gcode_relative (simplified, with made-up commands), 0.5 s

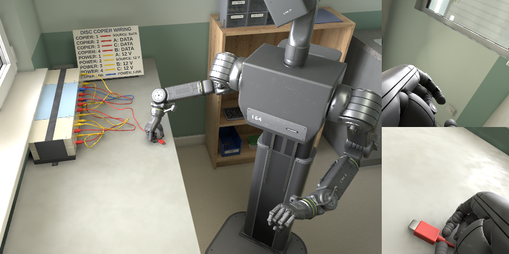R 76 -515 797, 7 34 -94, 98 -18 0, 3, tips 15 27 90, 16 49 92, 6 36 63, -9 34 56, -18 33 49. L 336 105 934, 83 -27 -49, -37 40 -84, 13, tips 14 -21 90, 14 -57 92, 5 -36 62, -8 -34 56, -18 -33 50. Base. Camera 975 225 1783, -67 -42 -62, -54 84 1

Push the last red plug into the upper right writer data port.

T1 G91 G1 X0.0 Y0.0 Z0.0 A0.0 B0.0 C0.0 S0.0
T1 M100 (thumb) 0.5 5.3 -1.3
T1 M100 (index) 0.3 -6.0 -1.7
T2 G91 G1 X-0.1 Y0.3 Z0.0 A0.0 B0.0 C0.0 S12.9
